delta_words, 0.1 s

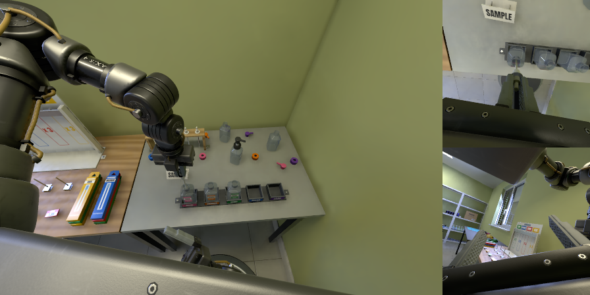R -154 457 54, -82 -50 27, 52 -47 71, 110. L -136 483 291, 0 100 0, 100 0 -5, 12. Base. Head 9 51. Camera 721, 0 77 64, 100 0 0

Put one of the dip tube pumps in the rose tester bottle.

R right 0 L down 40 tipaway 0 close 3
